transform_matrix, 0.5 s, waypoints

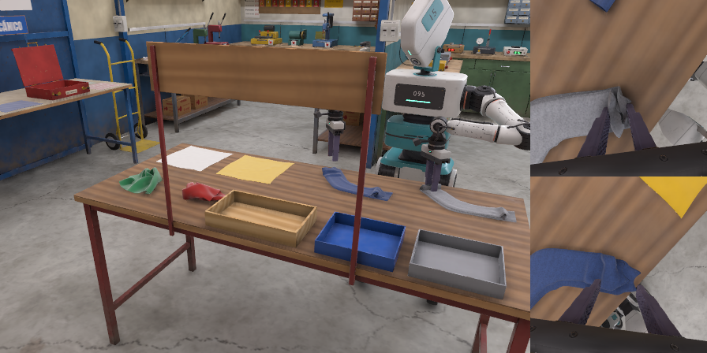R 327 -304 873, 5 3 -100, -81 -58 -6, 67. L 329 129 817, 4 4 -100, -73 -68 -6, 31. Base. Camera 2022 311 1523, -80 -46 -39, -50 87 0
right matrix: 0.583 -0.811 0.050 0.327 -0.812 -0.583 0.028 -0.304 0.006 -0.057 -0.998 0.873; gripper: 0.067
left matrix: 0.686 -0.727 0.039 0.329 -0.728 -0.685 0.039 0.129 -0.001 -0.055 -0.998 0.817; gripper: 0.031
base: 0.000 0.000 0.000

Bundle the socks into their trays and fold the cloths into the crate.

right matrix: 0.583 -0.811 0.049 0.327 -0.812 -0.583 0.028 -0.304 0.006 -0.056 -0.998 0.873
left matrix: 0.686 -0.727 0.040 0.337 -0.728 -0.685 0.039 0.136 -0.001 -0.056 -0.998 0.817; gripper: 0.009
